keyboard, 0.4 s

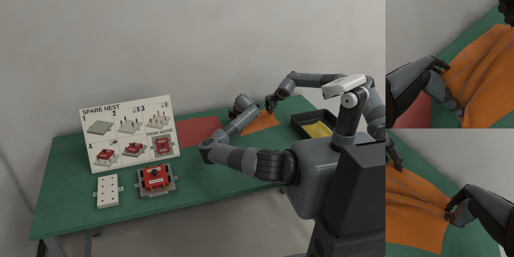R 381 916 1436, 0 100 1, -24 -1 97, 0, tips 16 37 122, 24 50 123, 6 45 64, -14 43 56. L 193 945 1378, 0 100 1, 25 1 -97, 72, tips 16 15 121, 29 -103 124, 6 -44 75, -13 -40 66. Base. Camera 1778, -3 58 82, 100 6 0

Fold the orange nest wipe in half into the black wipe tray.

R> a2 r11 s1 L> x19 thumb 1 -2 1 index 0 5 1
